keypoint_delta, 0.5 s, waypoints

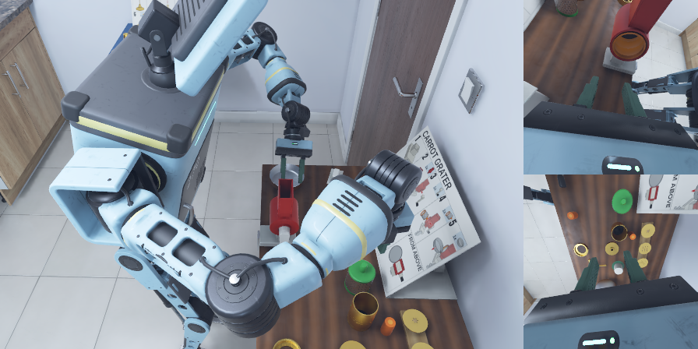R 220 665 457, 1 100 0, 99 -1 17, 45. L 95 861 850, -7 63 -77, -100 -9 2, 43. Base. Camera 1798, 0 70 71, 100 0 0

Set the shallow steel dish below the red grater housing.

R500500500 L557444521494570608470578621 B500500500
